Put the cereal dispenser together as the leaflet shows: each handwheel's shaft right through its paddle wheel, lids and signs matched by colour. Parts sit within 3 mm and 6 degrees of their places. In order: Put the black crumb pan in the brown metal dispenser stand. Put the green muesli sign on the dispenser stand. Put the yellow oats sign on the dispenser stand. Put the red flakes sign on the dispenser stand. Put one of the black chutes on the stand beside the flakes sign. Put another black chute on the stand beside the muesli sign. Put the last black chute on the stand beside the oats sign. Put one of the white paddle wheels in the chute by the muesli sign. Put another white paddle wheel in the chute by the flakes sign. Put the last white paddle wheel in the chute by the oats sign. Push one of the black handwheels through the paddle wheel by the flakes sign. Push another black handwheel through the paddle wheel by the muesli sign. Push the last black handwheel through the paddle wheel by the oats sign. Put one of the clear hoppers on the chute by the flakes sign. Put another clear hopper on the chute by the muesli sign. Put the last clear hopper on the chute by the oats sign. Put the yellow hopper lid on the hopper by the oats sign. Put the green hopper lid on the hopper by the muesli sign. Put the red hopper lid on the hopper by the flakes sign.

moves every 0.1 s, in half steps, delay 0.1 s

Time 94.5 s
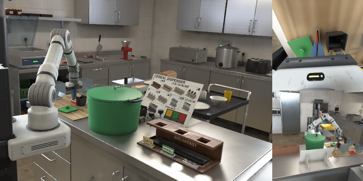C514 R395639729499600499571501570003e392526656

R538420425
R542408410
R544404406
R546404404
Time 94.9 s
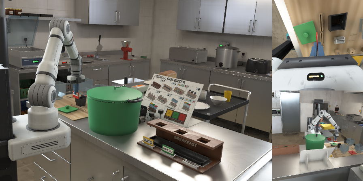C514 R403622713499600500571501570003e394511638

R548404402
R552408399
R556412399
R562420398498500500500
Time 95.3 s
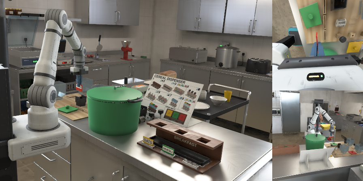C514 R413604693499600500571501570003e395499615

R567428396
R573438393
R577446393
R581456395
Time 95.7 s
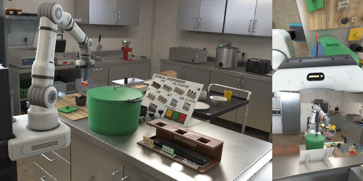C514 R427591672499600500571501570003e394494596

R582466401
R571478416
R558486433498498498500
R548492448
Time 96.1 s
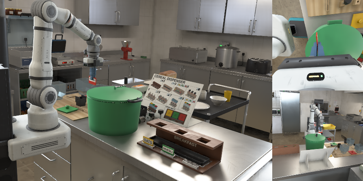C514 R439587656499600500571501570003e391493587

R546496452
R559498439500500498500
R577498419
R592500404
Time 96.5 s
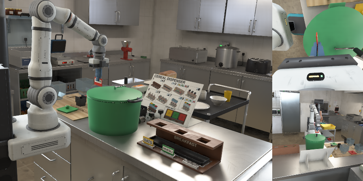C514 R450586645499600500571500571003e390493584

R600504399
R602510399498500498500
R602516399
R604522399
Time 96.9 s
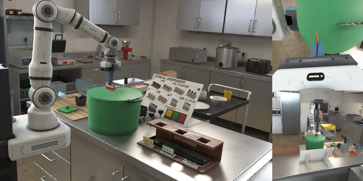C514 R471587623500600500571500571003e395493585

R604526401
R604530403
R604532405
R604536405
